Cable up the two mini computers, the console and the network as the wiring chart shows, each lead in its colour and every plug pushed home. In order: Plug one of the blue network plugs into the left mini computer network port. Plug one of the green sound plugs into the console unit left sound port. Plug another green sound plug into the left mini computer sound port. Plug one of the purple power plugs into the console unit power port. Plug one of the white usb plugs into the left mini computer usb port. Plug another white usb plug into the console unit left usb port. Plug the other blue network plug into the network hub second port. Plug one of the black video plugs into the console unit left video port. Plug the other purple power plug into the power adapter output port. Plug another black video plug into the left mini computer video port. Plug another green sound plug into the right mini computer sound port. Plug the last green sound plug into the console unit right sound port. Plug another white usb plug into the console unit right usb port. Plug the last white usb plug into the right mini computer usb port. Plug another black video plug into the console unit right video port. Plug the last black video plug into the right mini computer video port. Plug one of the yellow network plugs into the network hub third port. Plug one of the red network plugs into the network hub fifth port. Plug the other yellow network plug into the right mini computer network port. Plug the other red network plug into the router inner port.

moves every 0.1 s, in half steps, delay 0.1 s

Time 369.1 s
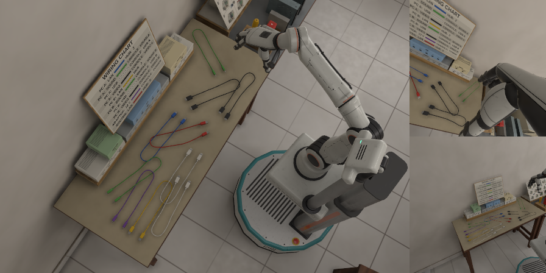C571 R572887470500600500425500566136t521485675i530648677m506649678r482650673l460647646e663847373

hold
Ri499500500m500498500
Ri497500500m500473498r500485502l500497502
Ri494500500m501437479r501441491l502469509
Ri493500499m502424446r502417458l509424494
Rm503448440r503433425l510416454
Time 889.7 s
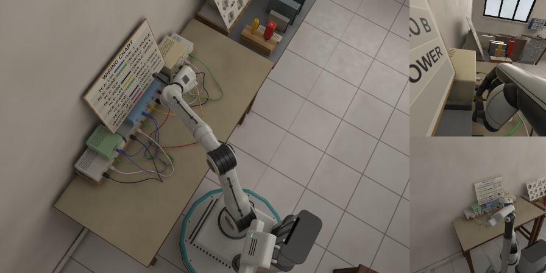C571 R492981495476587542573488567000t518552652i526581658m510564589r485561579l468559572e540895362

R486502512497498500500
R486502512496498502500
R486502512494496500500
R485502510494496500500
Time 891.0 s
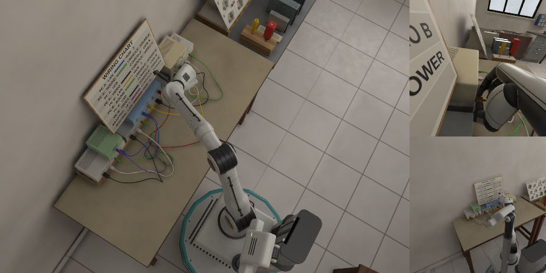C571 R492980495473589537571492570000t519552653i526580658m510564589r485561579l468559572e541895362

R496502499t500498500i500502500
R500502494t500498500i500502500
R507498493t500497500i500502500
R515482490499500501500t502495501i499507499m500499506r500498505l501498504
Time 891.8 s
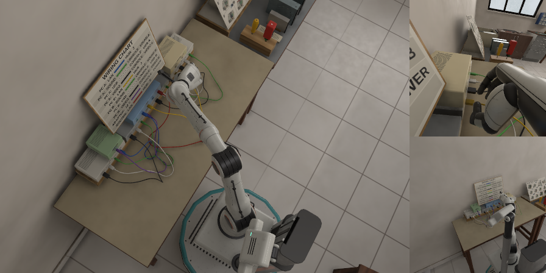C571 R498973491471589535570495571009t523545654i525590657m509561600r486557586l469556579e545891358

R546458474492494506500r500501505l501500502
R528476485r500500503l500500502
Rr500500503l500500503
R500500497
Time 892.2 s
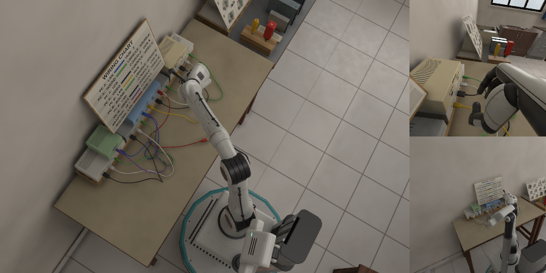C571 R505966487467589531568500573011t524543654i525590657m509561605r486557592l469556582e552886350

hold
R501498496500502500500m500501501l501499501
R502502480500514500500
R506508462500528500500
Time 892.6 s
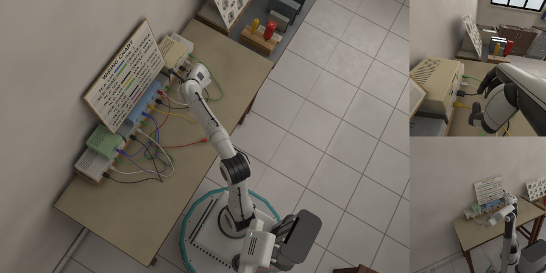C571 R505966487467589531569500572012t524543654i525590657m509562605r486557594l470555585e552886350

R506508453500536500500
R506510453500538500500
R506510453500538500500
R507510452499536499500
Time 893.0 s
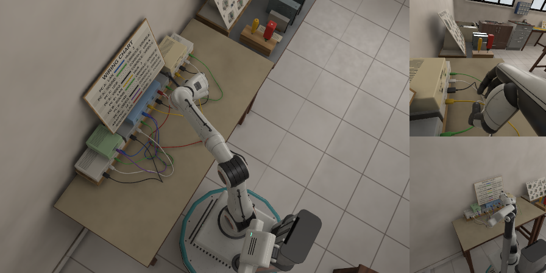C571 R507968477476589539586501551012t524543654i525590657m509562606r486557594l470555585e550885347

R507510452499536499500
R506510453499538499500
R507508454499538499500
R506506453499538499500
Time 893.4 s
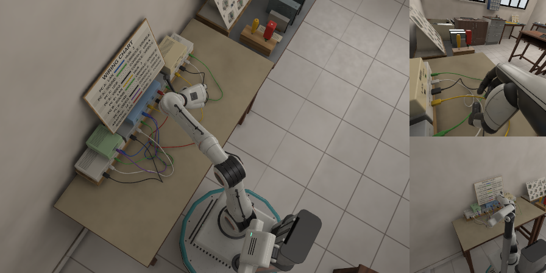C571 R509970468488589544597500526012t524543654i525590657m509562606r486557594l470555585e547886347

R507506454497538500500
R507506454497536500500
R506504456499536499500
R504504455499538499500
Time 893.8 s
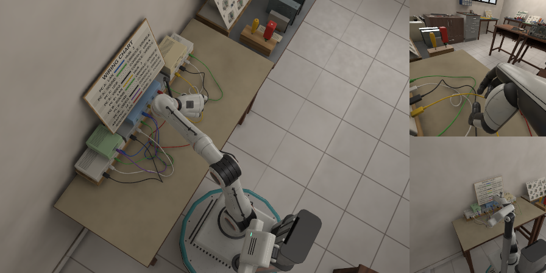C571 R511971458500589546600501499012t524543654i525590657m509562606r486557594l470555585e543887348

R507504454497538500500
R508504456497536500500
R507504457499536499500
R507506454499538499500
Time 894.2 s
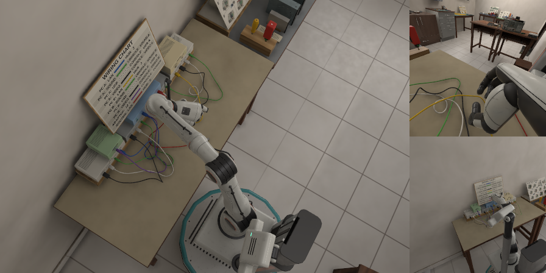C571 R513972448512589544596501471012t524543654i525590657m509562606r486557594l470555585e539889351

R507506454499538499500
R508504456500538500500
R507504457500538500500
R508506456497538500500
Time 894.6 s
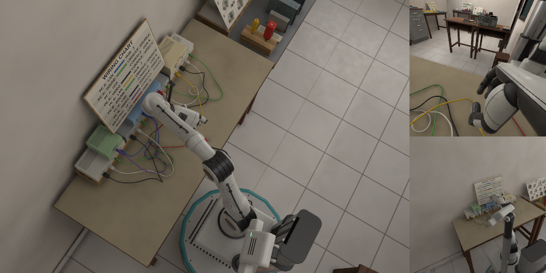C571 R515973438524589539584501446012t524543654i525590657m509562606r486557594l470555585e537891353

R508508456497538500500
R509510459500538500500
R507516457499538499500
R508518456497538500500
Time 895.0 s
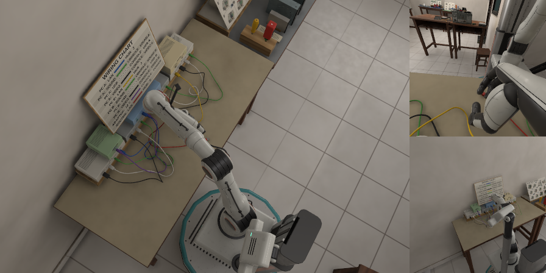C571 R517975429534589531566501425012t524543654i525590657m509562606r486557594l470555585e536893356

R508520456499538501500
R511522456499538501500
R510524457497536500500
R509526459497534500500
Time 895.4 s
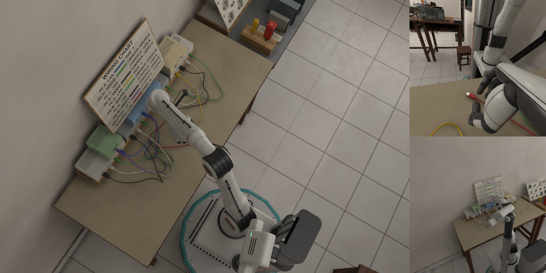C571 R519980419541589520542500409012t524543654i525590657m509562606r486557594l470555585e536894358

R509532464499530501500
R506534473499522501500
R504522484499512501500
hold
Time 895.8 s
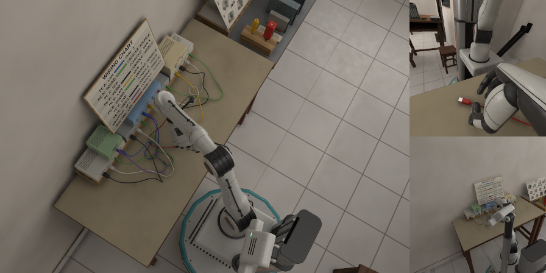C571 R520987411545589510523500403012t524543654i525590657m509562606r486557594l470555585e537894359

hold
hold
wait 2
R501500501
hold
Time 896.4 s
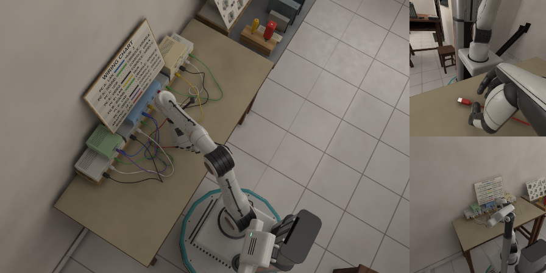C571 R520987411544589510523500403012t524543654i525590657m509562606r486557594l470555585e538894359

hold
hold
R524512503
R544528511503498500500
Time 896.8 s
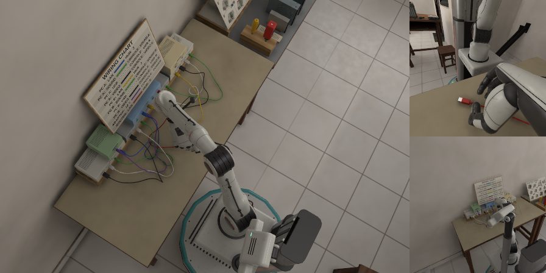C571 R521988412544589510523500403012t524543654i525590657m509562606r486557594l470555585e538894360

R538538509
R519538504500498500500
R507526501
hold
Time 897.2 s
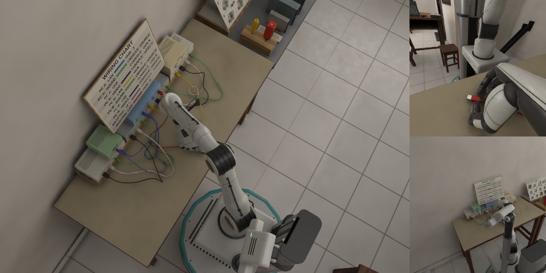C571 R527996413545589511524500403012t524543654i525590657m509562606r486557594l470555585e539894361

Rt500500501i499500500
hold
Rt500502501i499498500
R501502499t500504501i500496501
hold
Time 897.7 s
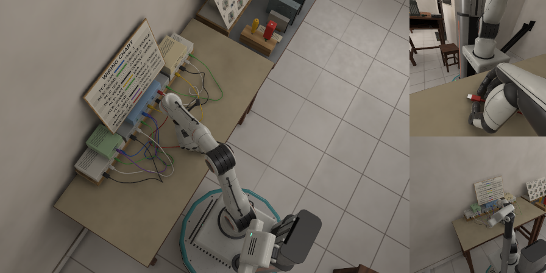C571 R527996414544589511524500403010t524544654i525589656m509562606r486557594l470555585e539895361

Rt500504500i501495500
Ri501495500
Rt500503500i501495500
Ri500495500
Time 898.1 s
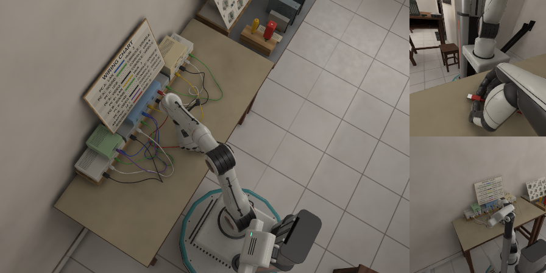C571 R527996414544589511524500403004t525548654i526583657m509562606r486557594l470555585e539895361

Rt499503500i500495500
Rt499500499i500499499
Rt500504498i501496498m500500497r500500497l500501497
Rt500507497i501494496m500499495r500500496l501500496
Rt500508497i501493496r500500496l501501496
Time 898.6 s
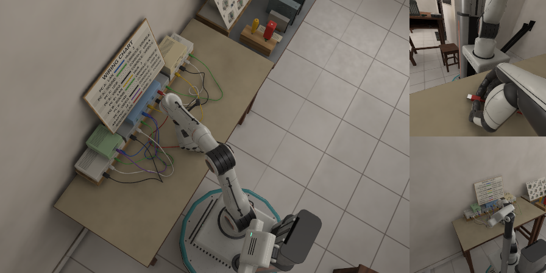C571 R527996414544589511524500403002t525548654i526580656m509562605r486557593l470555584e539895361

Rt500509497i501492496m500500495r500500496l501501496
Rm500500495r500500496l501501496
Rm500500496r500501496l501501497
Rm500500496r500501496l500501497
